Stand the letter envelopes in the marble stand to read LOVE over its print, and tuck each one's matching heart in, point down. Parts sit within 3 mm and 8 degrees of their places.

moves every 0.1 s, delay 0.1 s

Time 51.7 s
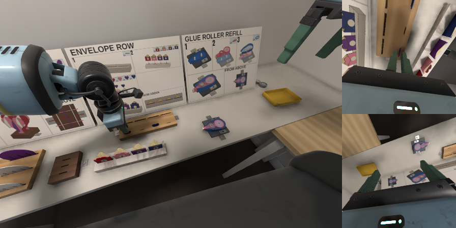C550 R580532324500600499403500478110e625490262 L455593310500600500530500405012e393517269

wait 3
L500503499
L500506499
L499508499499500500500
L500506499
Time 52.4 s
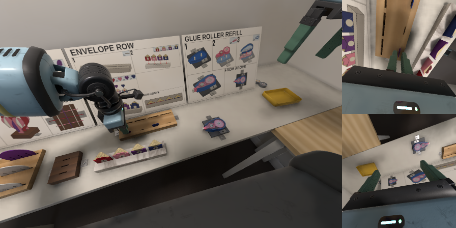C550 R580532324500600499403500478110e625490262 L455595310500600500530500405012e393517269

L500503499
hold
hold
L500500500500500500488
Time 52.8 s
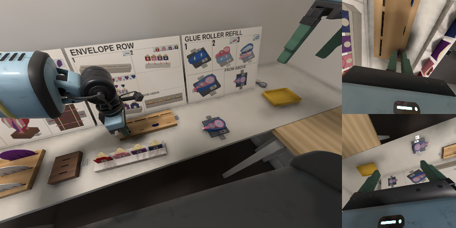C550 R580532324500600499403500478110e625490262 L455596309500600499530500405012e393518270

hold
hold
hold
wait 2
L500493500
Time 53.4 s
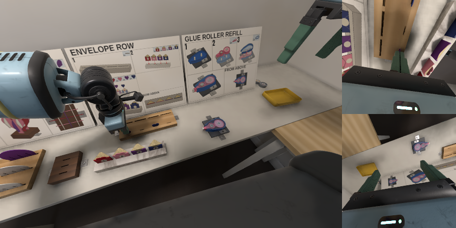C550 R580532324500600499403500478110e625490262 L455596309500600499530499405001e393518270

L500483500
L502471498
L504465494
L511468486500501500500
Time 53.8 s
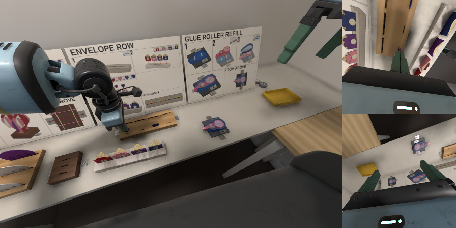C550 R580532324500600499403500478110e625490262 L455589309500600499530500405001e393515268

L518477477500502500500e505483496
L525488470500503500500e509486500
L528497466500503500500e511489503
L526504469500503500500e512494506
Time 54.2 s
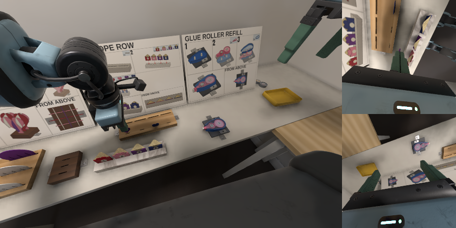C550 R580532324500600499403500478110e625490262 L462579300500600500528500404001e395508266

L519508476e511497506
L511512486499501500500
L505513494
L502509498
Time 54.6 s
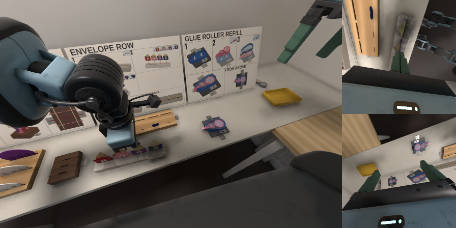C550 R580532324500600499403500478110e625490262 L471582290499600500525500403001e400507270

L500503500500500499500
hold
hold
hold
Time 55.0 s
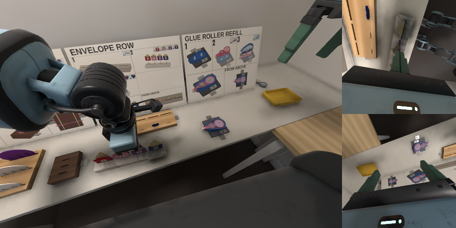C550 R580532324500600499403500478110e625490262 L471584289500600500525500403001e399508270

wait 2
L500501500
L499503501499501501500
L499505501
L499505502
L499505502
